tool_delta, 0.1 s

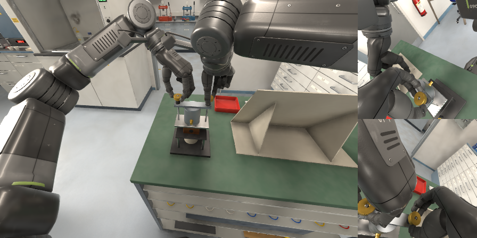R 91 228 365, 1 100 0, 41 -1 91, 23, tips 13 25 125, 24 63 126, 5 63 125, -10 43 56, -22 42 51. L -9 228 377, 0 100 1, -90 0 43, 23, tips 16 -27 124, 24 -65 125, 6 -64 126, -10 -43 56, -22 -41 51. Base. Head 18 37. Camera 463, -2 66 75, 100 2 0

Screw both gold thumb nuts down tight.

R502500500501500461502t500499500i500502500m500502500r500500500l500500500 L500501501500501459503t500502500i500498500m500499500r500501500l501501501 B500500500
